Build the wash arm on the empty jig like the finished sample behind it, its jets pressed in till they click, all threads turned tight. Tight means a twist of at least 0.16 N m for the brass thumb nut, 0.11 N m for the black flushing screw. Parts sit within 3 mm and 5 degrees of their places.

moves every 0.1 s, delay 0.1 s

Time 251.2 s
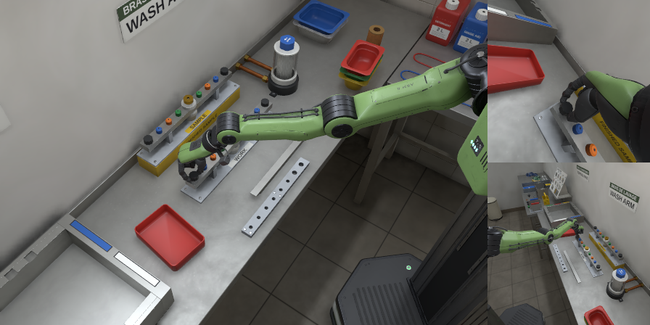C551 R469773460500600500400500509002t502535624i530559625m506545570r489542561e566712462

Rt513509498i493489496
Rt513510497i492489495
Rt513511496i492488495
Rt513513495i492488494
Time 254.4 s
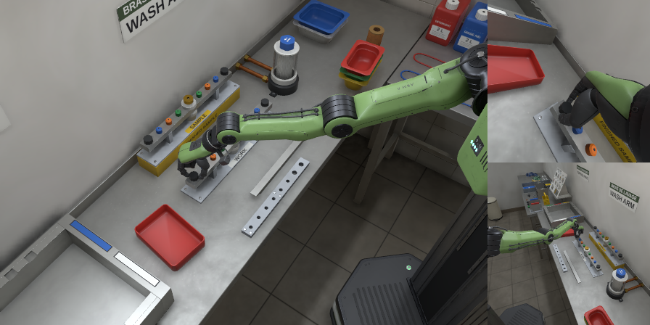C551 R469773460500600500400500509017t518524624i515568625m506545570r489542561e566712462

Rt483506500i516494500
Rt488508500i512492500
Rt497510500i504490499
Rt506513499i495487497
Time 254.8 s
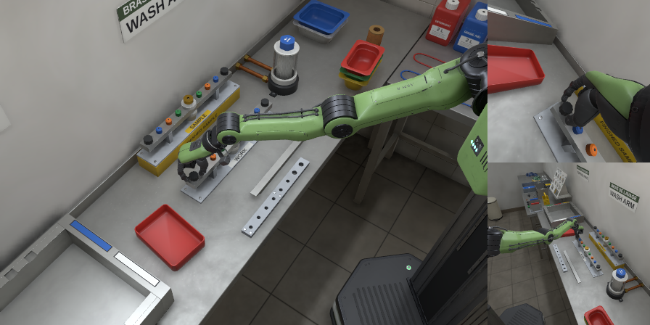C551 R469773459500600500400500509011t501528624i531564626m506545570r489542561e566712462

Rt511515498i492485495
Rt513510499i493489496
Ri493489496
R500500500t513509498
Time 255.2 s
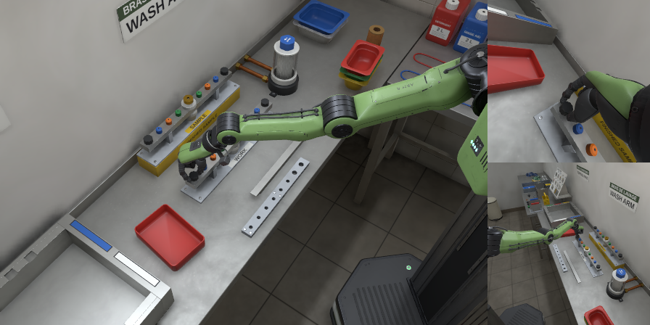C551 R469773459500600500400500509003t503534624i530559625m506545570r489542561e566712462

Rt513511497i493489495
Rt513512495i492488494
Rt513513495
Rt513515495i494486495
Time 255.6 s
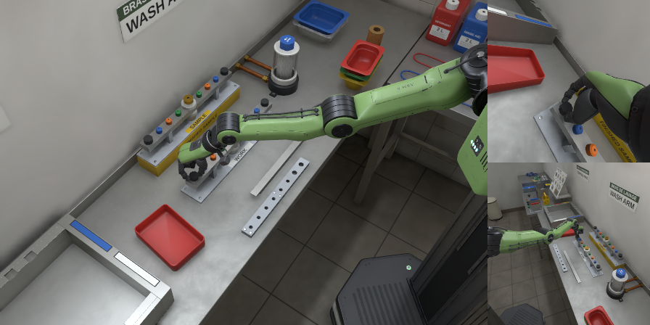C551 R469773460500600500400500509008t508530625i525562625m506545570r489542561e566712462

Ri496485495
hold
Rt503500499i497501500
Rt502497499i499504500
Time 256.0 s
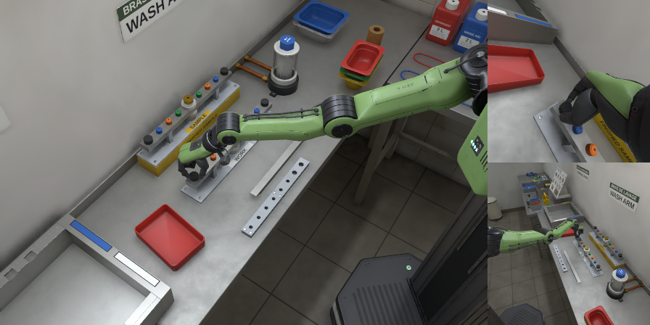C551 R469773460500600500400500509012t517528625i516564625m506545570r489542561e566712462

Rt501496499i499505500
Rt497498500i503504500
Rt489500500i509501500
Rt484505500i515496500
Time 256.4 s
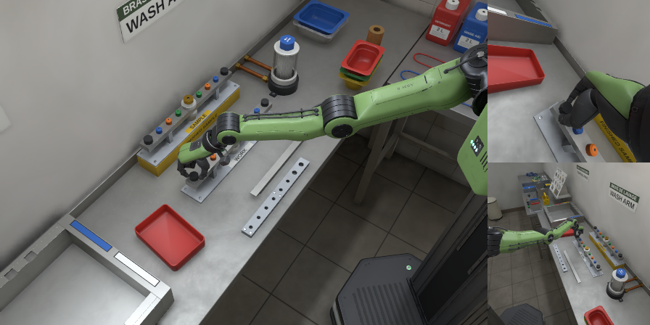C551 R469773460500600500400500509018t518524624i516569625m506545570r489542561e566712462

Rt484508500i514493500
Rt493509500i507491499
Rt503512499i498488498
Rt510515498i492485496
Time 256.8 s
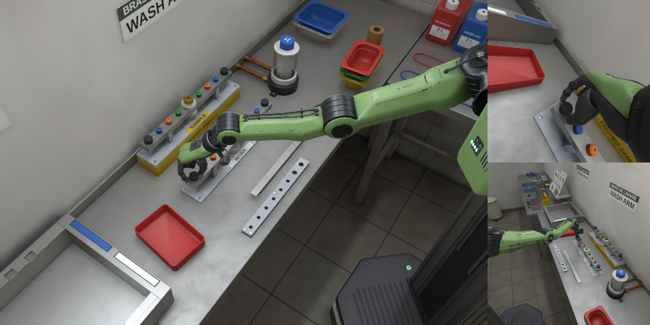C551 R469773460500600500400500509008t500530624i532563625m506545570r489542561e566712462

Rt513510499
hold
Rt513509498i494489496
Rt513511497i493489495
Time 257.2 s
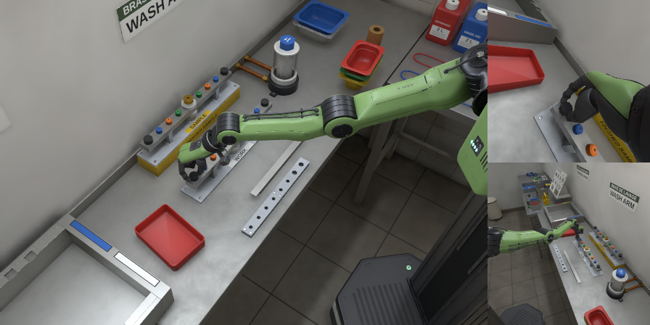C551 R469773460500600500400500509004t504533625i529560625m506545570r489542561e566712462

Rt513512496i492488495
Rt513513495i493488494
Rt513515495i494487495
R500500500i495486495
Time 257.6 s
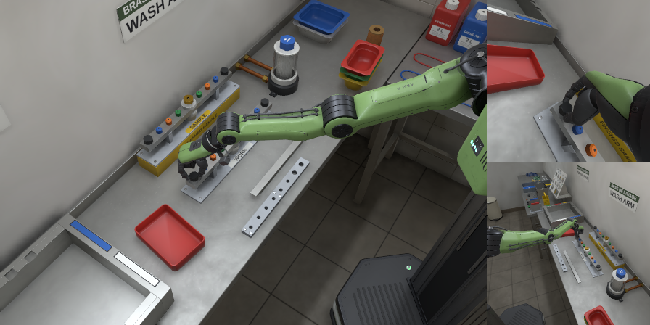C551 R469773460500600500400500509010t509529625i523563626m506545570r489542561e566712462

Rt510517494
Rt504501499i496501500
Rt503499499i499503500
Rt502497500i499505500
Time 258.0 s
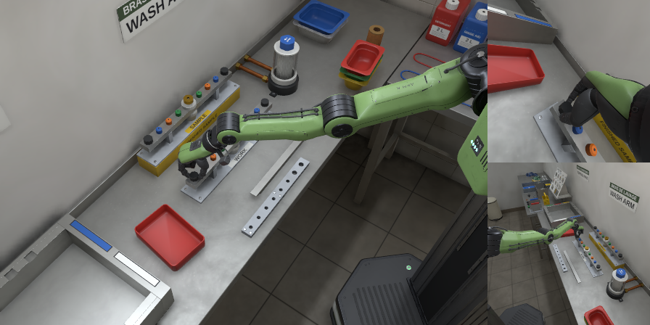C551 R469773460500600500400500509013t517527624i515564625m506545570r489542561e566712462

Rt500497500i501504500
Rt492499500i507502500
Rt485503500i513498500
Rt483507500i515494500
